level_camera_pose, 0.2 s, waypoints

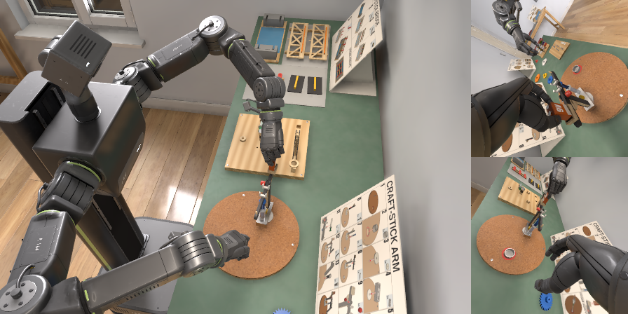R -52 817 375, 0 100 0, 71 0 70, 47, tips 13 10 104, 20 69 106, 5 69 105, -9 34 55, -18 33 50. L 68 820 669, 24 96 -11, 24 5 97, 12, tips 14 -22 104, 14 -55 105, 5 -38 52, -8 -36 47, -18 -35 43. Base. Camera 1014, -4 77 64, 100 5 0
R487704344500600500571500570047t500500500i500500500m500500500r500500500l500500500 L517705417524596489524505597012t500500500i500500500m500500500r500500500l500500500 B500500500

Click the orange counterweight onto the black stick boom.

R487704344500600500571500571047 L517702417524596489524505597000t502479493i501521492 B500499500
